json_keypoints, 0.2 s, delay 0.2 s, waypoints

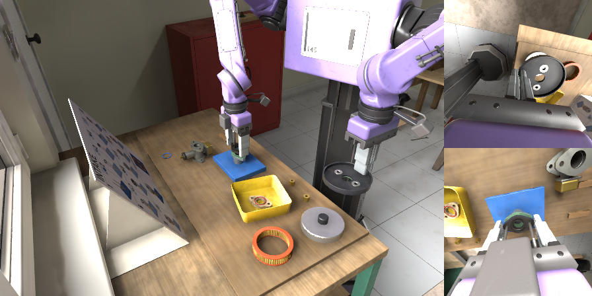R 445 -93 87, 0 0 -100, -28 -96 0, 65. L 421 267 176, 0 0 -100, 96 -27 0, 4. Base. Camera 1010 465 606, -56 -62 -55, -71 70 -6
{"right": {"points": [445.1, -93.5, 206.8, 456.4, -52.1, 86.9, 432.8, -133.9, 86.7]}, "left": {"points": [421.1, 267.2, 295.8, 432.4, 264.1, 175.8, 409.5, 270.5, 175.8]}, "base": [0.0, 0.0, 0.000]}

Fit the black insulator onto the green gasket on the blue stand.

{"right": {"points": [444.0, -93.3, 192.6, 454.4, -56.7, 72.8, 434.2, -129.0, 72.4]}, "left": {"points": [420.5, 266.6, 295.8, 430.2, 264.0, 175.8, 410.8, 269.6, 175.8]}, "base": [0.2, 0.0, 0.000]}
